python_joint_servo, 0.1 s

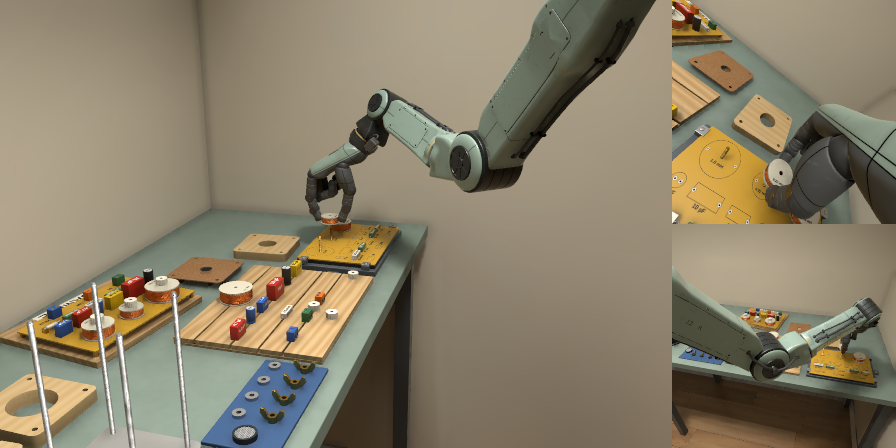R joints 42 34 69 28 -79 -49, 646 -362 82, 0 1 -100, 99 14 0, 21, tips 20 28 149, 20 82 151, 8 54 76, -13 52 68. Torso joints 669. Camera 57 906 503, 39 -87 -30, -91 -41 -1
arm.servo_j([0.730, 0.595, 1.212, 0.492, -1.382, -0.854])
arm.gripper.move(0.021)
arm.move_thumb(0.020, 0.028, 0.149)
arm.move_index(0.020, 0.082, 0.151)
arm.move_middle(0.008, 0.054, 0.076)
arm.move_ring(-0.013, 0.052, 0.068)
torso.move(0.669)

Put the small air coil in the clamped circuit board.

arm.servo_j([0.732, 0.592, 1.188, 0.492, -1.355, -0.870])
arm.gripper.move(0.005)
arm.move_thumb(0.021, 0.039, 0.147)
arm.move_index(0.022, 0.070, 0.148)
